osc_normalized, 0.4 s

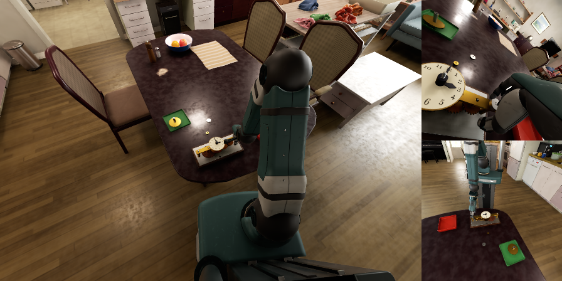R 499 -5 99, 0 0 -100, 100 -5 0, 28, tips 15 19 124, 15 81 126, 6 43 74. Base. Camera 10 168 863, 54 -4 -84, -8 -100 0

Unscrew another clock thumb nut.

[-0.115, -0.032, -0.001, 0.005, 0.003, -0.022, 0.51, 0.000, 0.000, 0.000, 0.002, -0.010, 0.002, 0.000, 0.000, 0.000, 0.000, 0.000, 0.000]
